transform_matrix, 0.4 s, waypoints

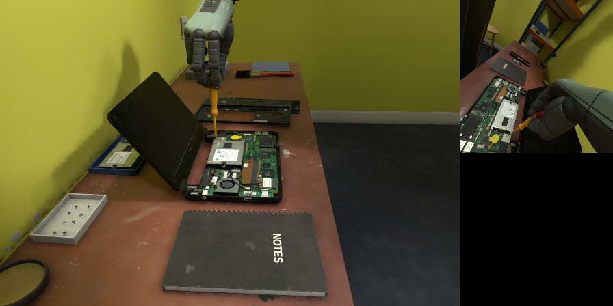R 378 507 161, -6 7 -100, -96 26 8, 3, tips 21 45 148, 31 66 150, 7 68 149, -14 52 67. Camera -289 379 359, 86 13 -49, 13 -99 -4
matrix: -0.263 -0.963 -0.061 0.378 -0.964 0.259 0.065 0.507 -0.047 0.076 -0.996 0.161; gripper: 0.003; thumb: 0.021 0.045 0.148; index: 0.031 0.066 0.150; middle: 0.007 0.068 0.149; ring: -0.014 0.052 0.067

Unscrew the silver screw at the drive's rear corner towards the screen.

matrix: -0.264 -0.963 -0.060 0.378 -0.963 0.261 0.062 0.507 -0.044 0.074 -0.996 0.161; gripper: 0.000; thumb: 0.018 0.061 0.142; index: 0.028 0.058 0.147; middle: 0.008 0.060 0.145; ring: -0.014 0.051 0.068
